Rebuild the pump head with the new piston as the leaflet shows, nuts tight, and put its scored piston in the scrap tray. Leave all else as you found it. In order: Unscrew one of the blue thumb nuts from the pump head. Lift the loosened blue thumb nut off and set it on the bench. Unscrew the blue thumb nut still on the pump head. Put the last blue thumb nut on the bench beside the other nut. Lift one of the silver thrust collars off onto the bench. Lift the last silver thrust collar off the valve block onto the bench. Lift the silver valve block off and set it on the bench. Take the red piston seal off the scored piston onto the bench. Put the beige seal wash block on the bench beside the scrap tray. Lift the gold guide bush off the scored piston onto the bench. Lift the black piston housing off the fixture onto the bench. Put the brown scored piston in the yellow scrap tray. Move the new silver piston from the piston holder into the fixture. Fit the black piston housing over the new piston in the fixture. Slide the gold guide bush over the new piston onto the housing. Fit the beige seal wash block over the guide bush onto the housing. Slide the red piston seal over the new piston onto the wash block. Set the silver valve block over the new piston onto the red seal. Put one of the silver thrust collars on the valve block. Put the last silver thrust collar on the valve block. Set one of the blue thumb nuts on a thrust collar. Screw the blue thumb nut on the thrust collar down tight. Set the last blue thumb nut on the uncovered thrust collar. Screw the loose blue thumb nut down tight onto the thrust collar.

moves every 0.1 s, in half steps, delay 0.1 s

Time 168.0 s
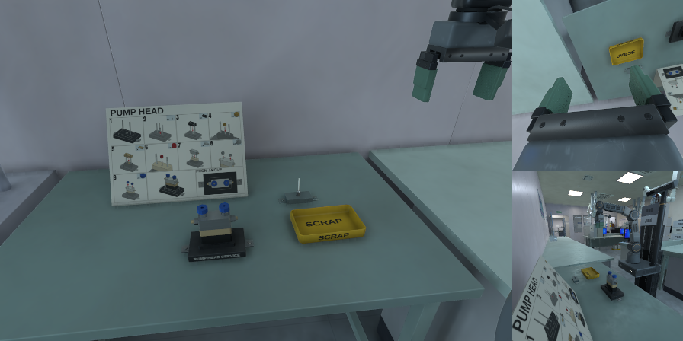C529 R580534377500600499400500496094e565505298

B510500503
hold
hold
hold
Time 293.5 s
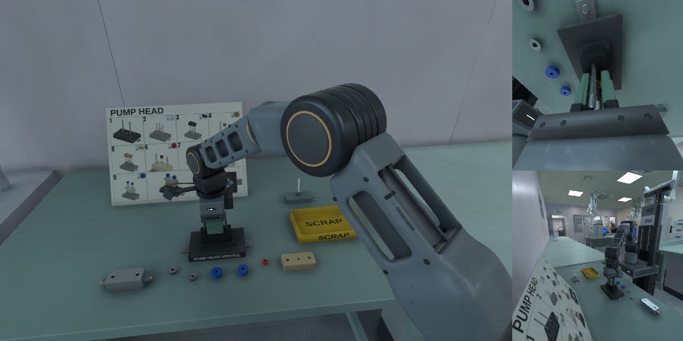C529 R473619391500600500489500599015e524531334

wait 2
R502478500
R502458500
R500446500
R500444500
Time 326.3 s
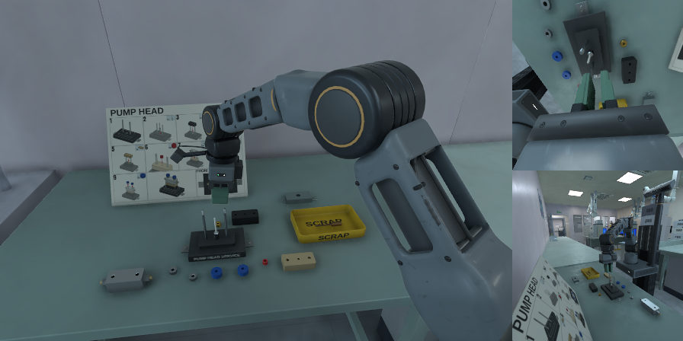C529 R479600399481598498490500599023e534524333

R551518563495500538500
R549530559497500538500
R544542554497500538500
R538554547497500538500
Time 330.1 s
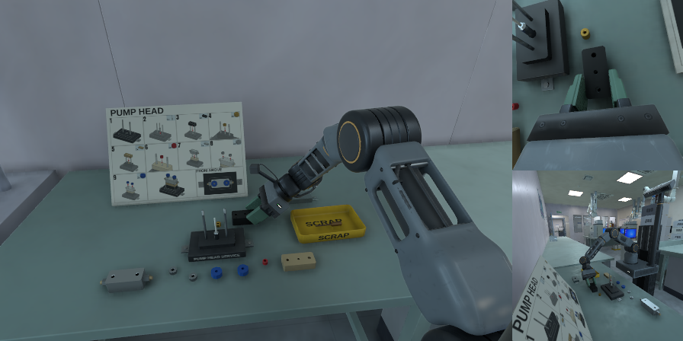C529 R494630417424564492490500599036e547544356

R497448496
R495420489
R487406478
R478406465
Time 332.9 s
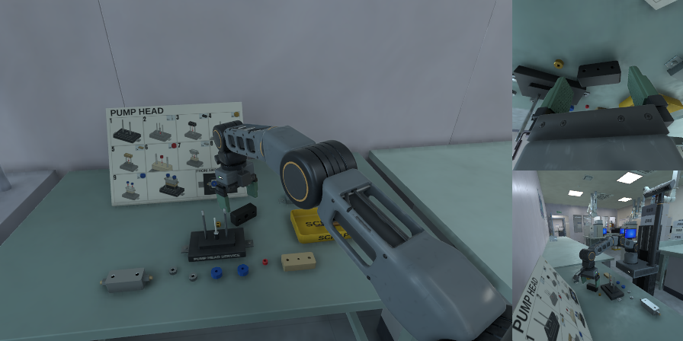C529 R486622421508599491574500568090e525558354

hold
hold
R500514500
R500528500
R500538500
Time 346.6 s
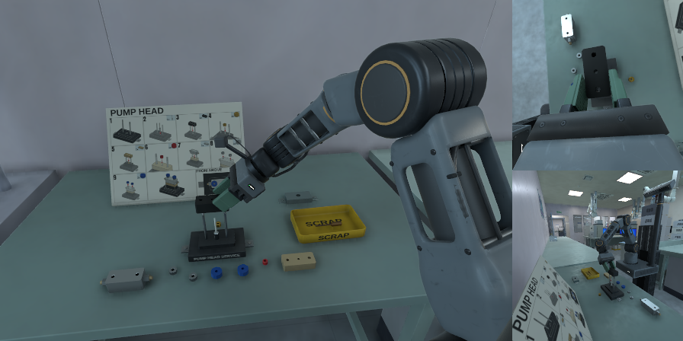C529 R477598391424565492489500599036e544518330

R502508500
R502518500
R500526502
R500534500
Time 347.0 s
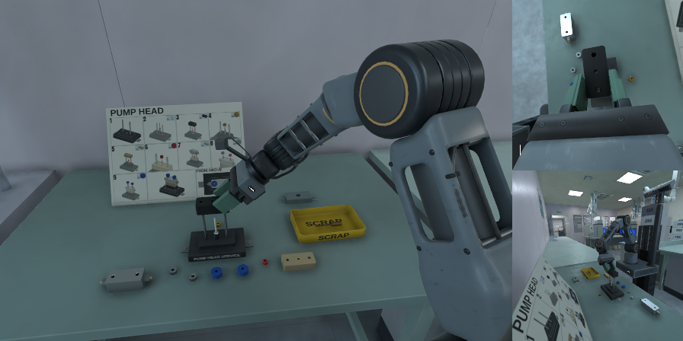C529 R477600391424564492489500599036e543519332

R500544498
R500548498
R500550498
R500550500
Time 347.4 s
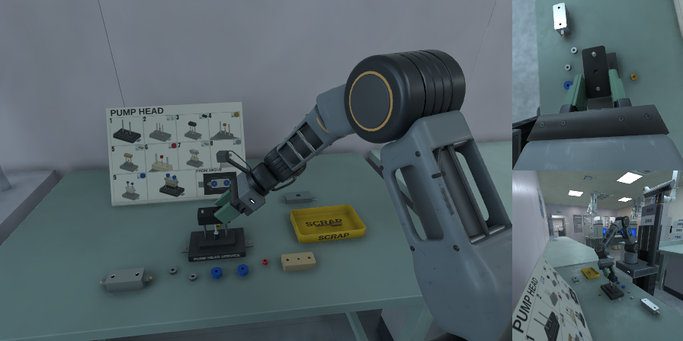C529 R477610391424564492489500599036e541523336

R500548500
R500546500
R502536500
R502524498
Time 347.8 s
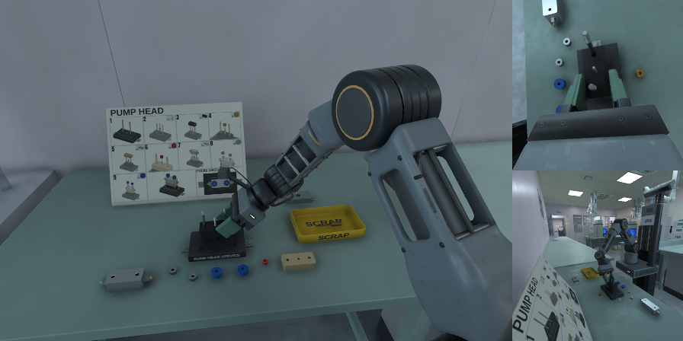C529 R477620391424565492489500599036e539528341

R500512500
hold
hold
R500504500500500500510
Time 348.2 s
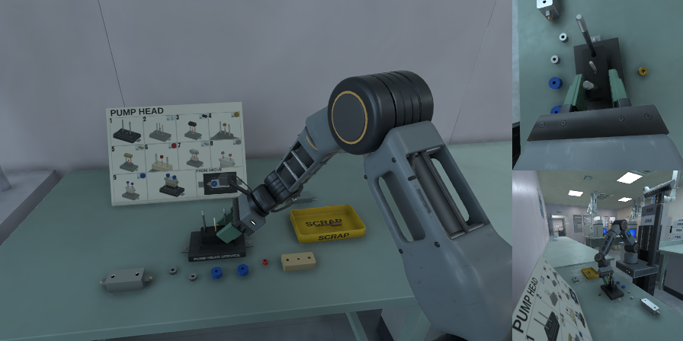C529 R477622391424564492489500599036e539528341

R500504500500500500506
hold
hold
hold
hold
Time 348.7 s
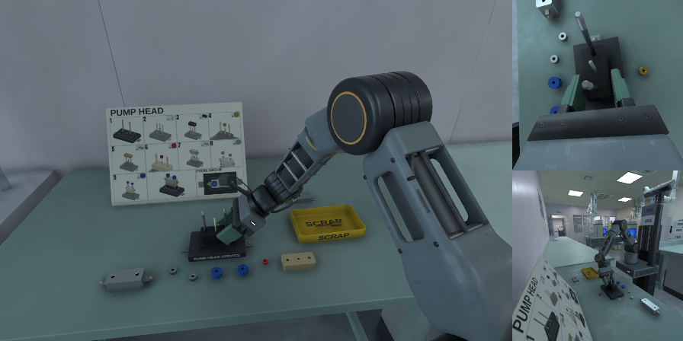C529 R477623391424564492489500599042e539529342

hold
hold
R500472500
R500444498
R500428498
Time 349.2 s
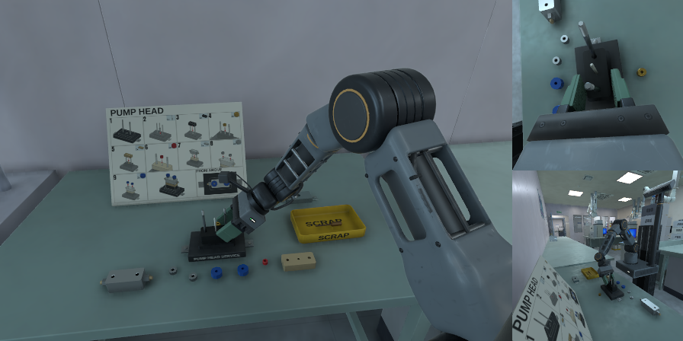C529 R477617391424564492489500599042e540526339

R500426500
R500424500
R500430504500500498500
R491456523502500484500
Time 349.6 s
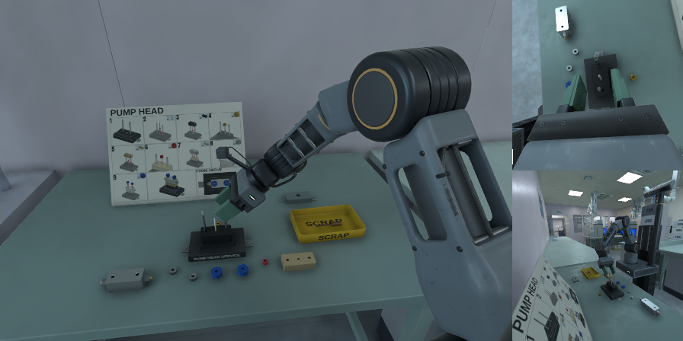C529 R477601391424565492489500599042e543519332

R480488544504500470500
R477518558504500464500
R478536560505500462486
R481550552503502460500
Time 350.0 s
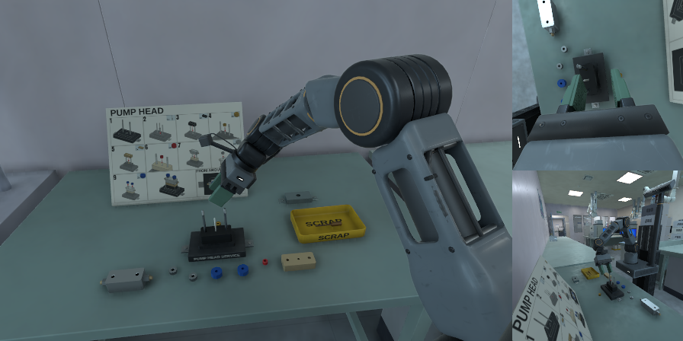C529 R472604404446584494489500599042e537526337

R484560544505502462500
R490568535505500462500
R495572526505500462500
R498572516505500462500
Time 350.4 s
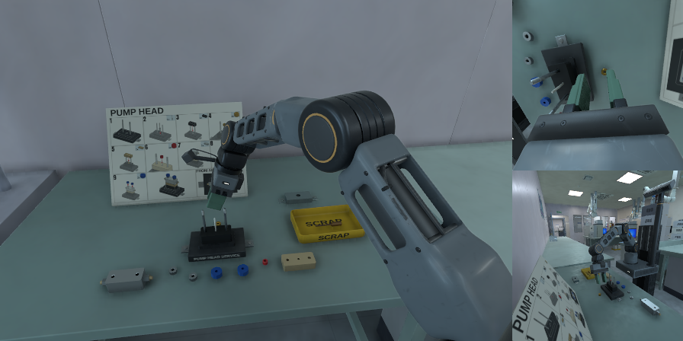C529 R470617410469595496489500599028e528539345

R503566510505500462500
R505550505505500460500
R506534503504500464500
R504516500503500478500
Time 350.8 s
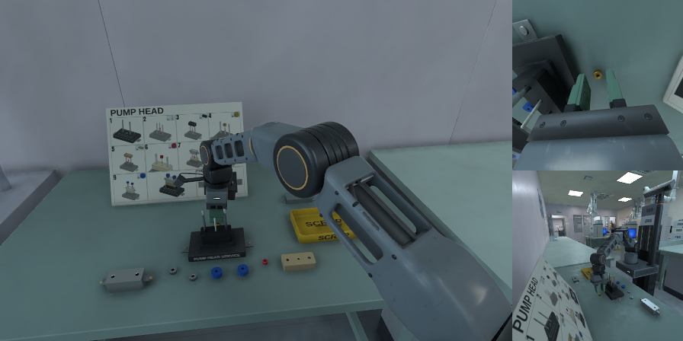C529 R471628411497600500489500599028e520550347

hold
hold
R500500498500500500500
hold
R500500500
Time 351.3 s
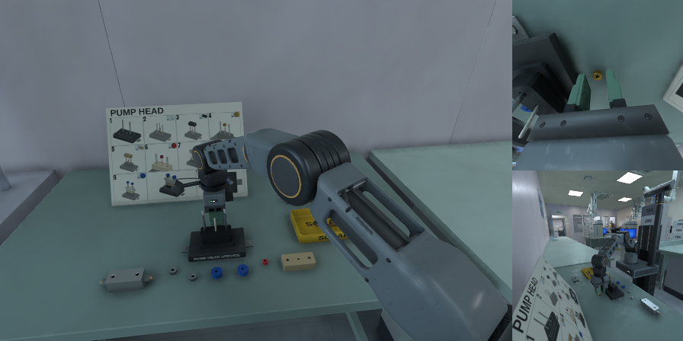C529 R471629412500600500489500599028e520551347

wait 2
R500510500
R500520500
R500522500
R502516500
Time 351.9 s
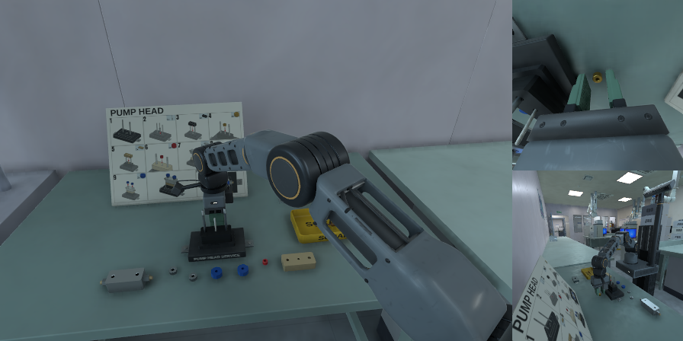C529 R471632412500600500489500599028e519553348

R500508500
hold
hold
R502500500500500500472
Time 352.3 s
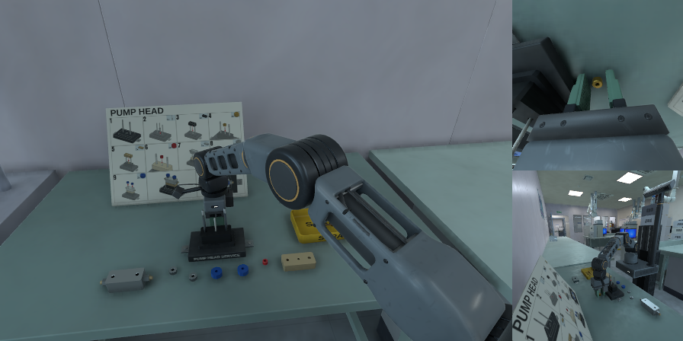C529 R471633412500600500489500599028e519553348

hold
hold
hold
hold
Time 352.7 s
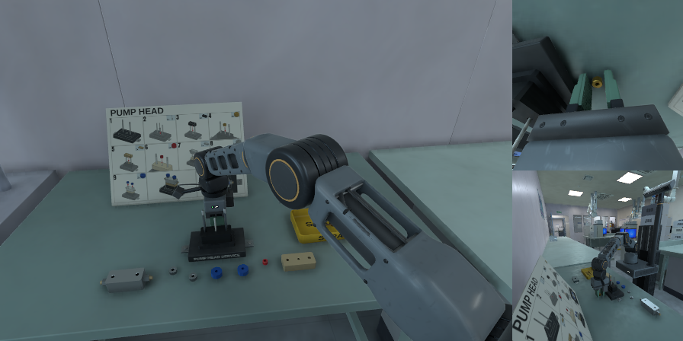C529 R471633412500600500489500599016e519553348

hold
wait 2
R500492500
R500480498
R500454496
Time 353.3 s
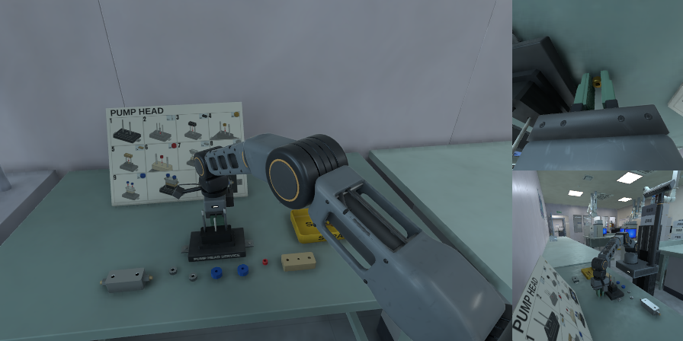C529 R471632412500600500489500599015e519552348

R501432494
R501418488
R503414478
R502416464
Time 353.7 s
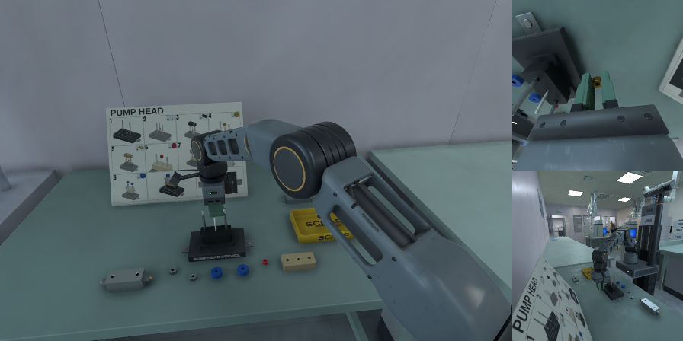C529 R472617410500600500489500599015e522543343

R504424452
R508440438
R509458431
R507482440
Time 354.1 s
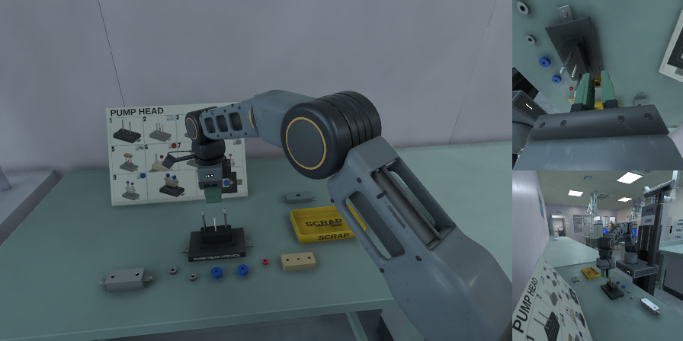C529 R473603398500600500489500599015e526529333

R505500460
R502506482
R501502494
R500500500
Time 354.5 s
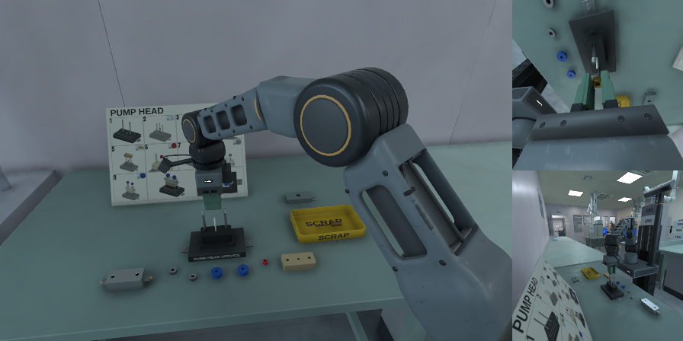C529 R474602391500600500489500599015e527525330

hold
R500502500
R500518500
R500534500
R500538502
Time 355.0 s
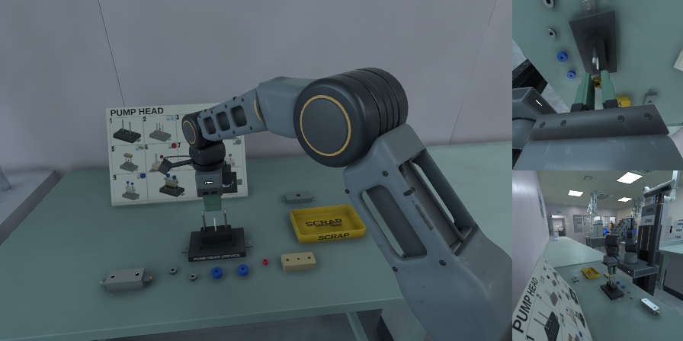C529 R473604391500600500489500599015e526527331

R500532500
R500526500
R500526500
R500534500
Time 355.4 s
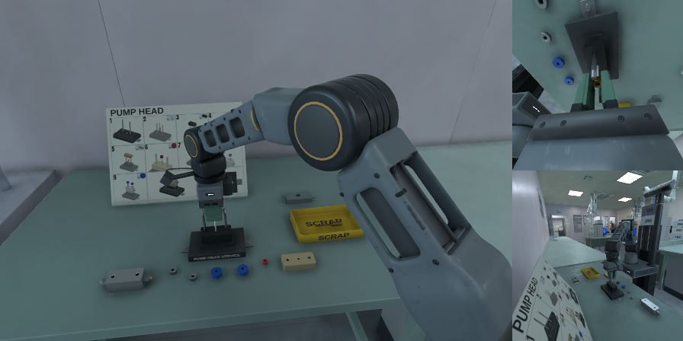C529 R473611391500600500489500599015e525528332

R500540500
R500536500
R500524500
R502512500
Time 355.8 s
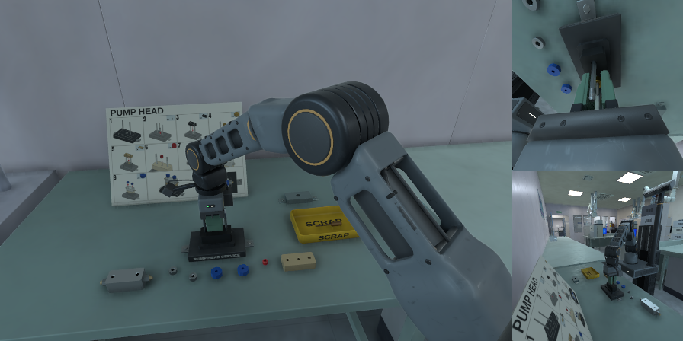C529 R473619391500600500489500599015e524531334

hold
hold
hold
R500502500500500500510
R500502500500500500508
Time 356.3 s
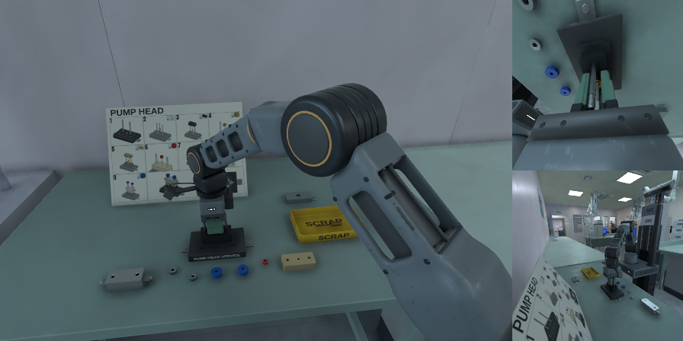C529 R474620391500600500489500599015e524531334

hold
hold
hold
hold
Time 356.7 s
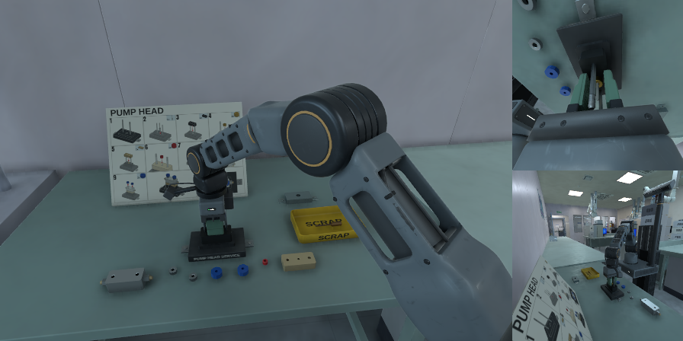C529 R474620391500600500489500599023e524531334

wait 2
R500482500
R500462500
R500448500
R500444500
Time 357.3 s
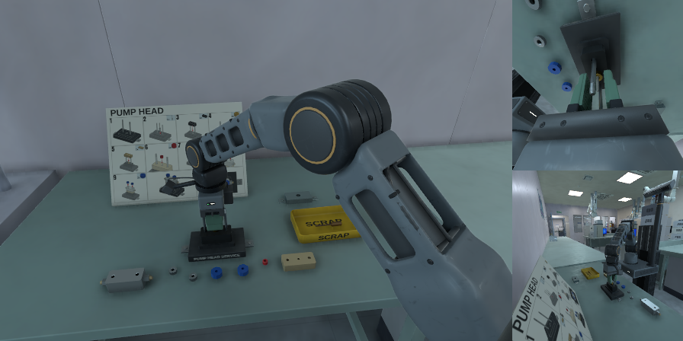C529 R474613391500600500489500599023e525529332

R500444500
R506446499500500500526
R532458490
R561472481
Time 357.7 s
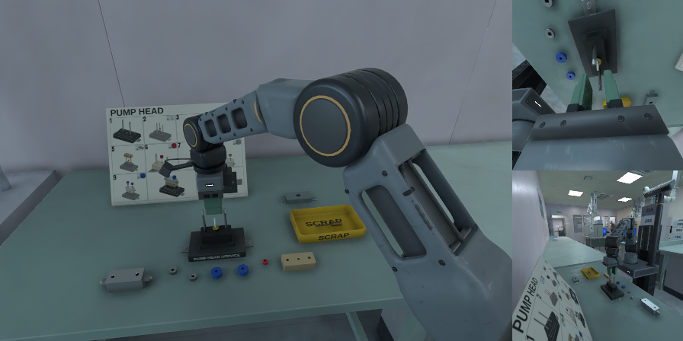C529 R476602390500600500489500599023e529524329

R582486474
R590500471
R592510471
R592516471
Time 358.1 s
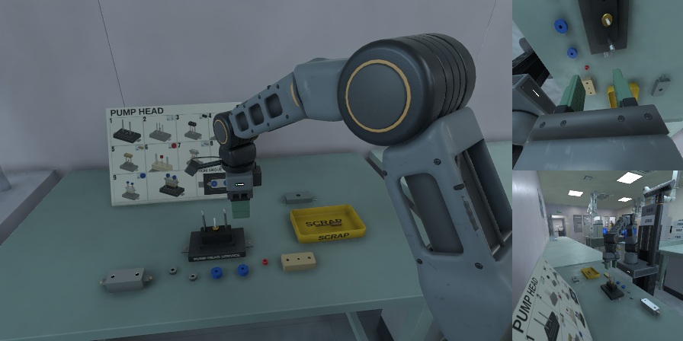C529 R495601384500600500489500599049e540515321

R588526473
R584536474
R580548476
R573558479
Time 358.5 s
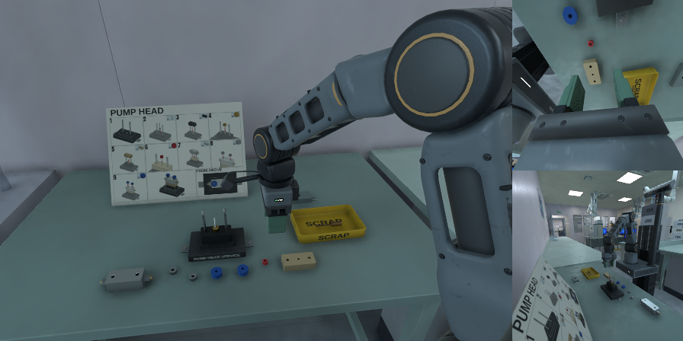C529 R513609378500600500489500599049e548510317

R557570483
R542576487
R523564493
R510546497
